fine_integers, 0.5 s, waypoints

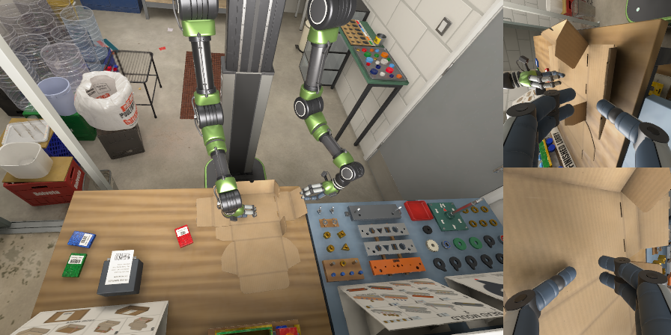R 509 -32 832, -10 67 -74, 8 75 66, 28, tips 0 -23 145, 12 23 147, -12 23 147. L 465 232 886, 4 -82 -56, 4 57 -82, 27, tips 0 21 144, 12 -23 147, -12 -24 147. Base. Camera 927 -197 1853, -54 17 -82, 13 98 12
50853,-3193,83179,-568,-28176,-10743,2801,0,-2256,14524,1151,2254,14652,-1152,2254,14652,46501,23244,88617,304,27333,-14401,2675,0,2069,14425,1151,-2281,14666,-1152,-2352,14700,0,0,0

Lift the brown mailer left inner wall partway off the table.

50632,-3180,82126,-596,-28080,-10777,5907,0,-5379,14737,1152,2269,14643,-1151,2269,14643,46534,22726,88104,225,27393,-14462,4425,0,3868,14780,1151,-2290,14661,-1152,-2351,14681,-41,-47,-4
